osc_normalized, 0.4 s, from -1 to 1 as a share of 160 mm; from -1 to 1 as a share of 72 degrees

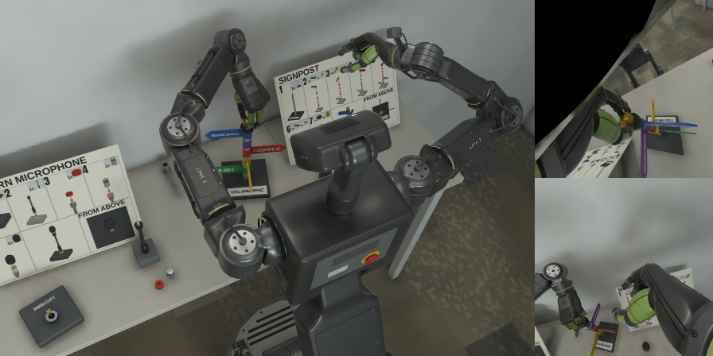R 381 -222 498, 33 70 -64, 90 -43 0, 26, tips 15 18 124, 15 76 126, 6 43 74, -10 40 66, -21 39 60. L 449 9 300, 0 0 -100, 98 18 0, 21, tips 15 -28 124, 25 -63 126, 6 -64 126, -10 -43 56, -22 -42 51. Base. Camera -491 480 1590, 48 -28 -83, -44 -90 5

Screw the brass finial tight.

[0.002, -0.001, -0.001, 0.000, 0.000, 0.000, 0.46, 0.000, 0.000, 0.000, 0.000, 0.000, 0.000, 0.000, 0.000, 0.000, 0.000, 0.000, 0.000, 0.000, 0.000, 0.000, 0.002, 0.001, 0.000, 0.000, -0.001, 0.089, 0.19, 0.003, 0.065, 0.004, 0.001, -0.083, -0.002, 0.000, -0.066, -0.002, 0.001, 0.010, 0.022, 0.003, 0.012, 0.021, 0.000, 0.000, 0.000]
